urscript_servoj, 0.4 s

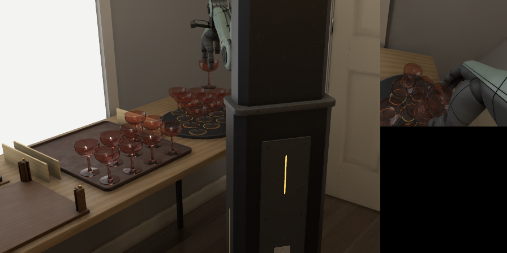R joints 3 16 98 -1 -78 2, 677 -20 1049, -1 1 -100, 100 -10 -1, 75, tips 20 9 149, 31 104 150, 8 104 150, -13 52 67. Torso joints 839. Camera -1223 453 1509, 92 -19 -35, -21 -98 -3
servoj([0.0607, 0.2800, 1.7165, -0.0172, -1.3582, 0.0390])
rq_move(88)
set_thumb([0.020, 0.009, 0.149])
set_index([0.031, 0.104, 0.150])
set_middle([0.008, 0.104, 0.150])
set_ring([-0.013, 0.052, 0.067])
set_torso([0.839])

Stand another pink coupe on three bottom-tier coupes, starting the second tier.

servoj([0.1918, 0.3604, 1.5827, 0.0586, -1.3010, -0.0857])
rq_move(121)
set_thumb([0.020, 0.022, 0.148])
set_index([0.031, 0.099, 0.150])
set_middle([0.008, 0.096, 0.149])
